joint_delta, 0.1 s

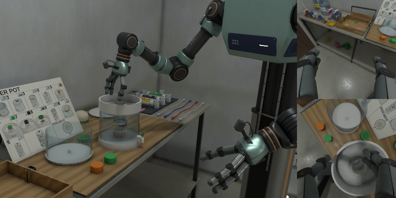R joints 17 25 104 25 -108 94, 523 -358 263, 22 -2 -98, 3 -100 3, 79, tips 0 -49 145, 12 47 147, -12 47 147. L joints -4 34 101 64 -45 51, 565 294 231, 71 -44 -55, -54 -84 -2, 126, tips 0 75 145, 12 -74 147, -12 -74 147. Torso joints 839. Base. Camera 1075 787 597, -52 -81 -27, -85 52 5

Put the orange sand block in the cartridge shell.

R541397458389526464500t500499500i500500500m500500500 L499501502501501500500 B500500500
